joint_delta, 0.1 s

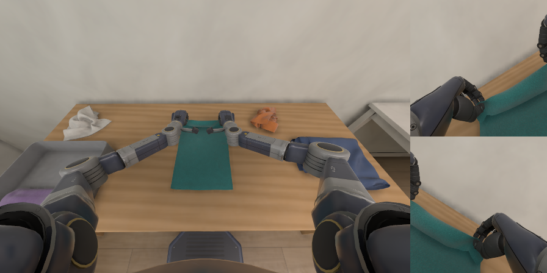R joints 30 63 -104 73 -14 -43 103, 678 -91 854, 53 10 -84, 85 -1 53, 0, tips 16 43 122, 21 58 126, 4 56 125, -13 52 122, -28 53 109. L joints 34 56 -95 73 -16 -38 91, 680 111 854, 53 -10 -84, -84 0 -54, 0, tips 16 -42 123, 22 -57 126, 4 -57 125, -13 -51 122, -28 -54 110. Torso joints 573. Base. Head 0 52. Camera 110 0 1427, 62 0 -79, 0 -100 0

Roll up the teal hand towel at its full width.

R515451507500363486563500t501511496i499490497m500496499r500500500l500501500 L519438521502344509565500t501489496i498511496m500503499r500500500l500501500 B500500500 E501500
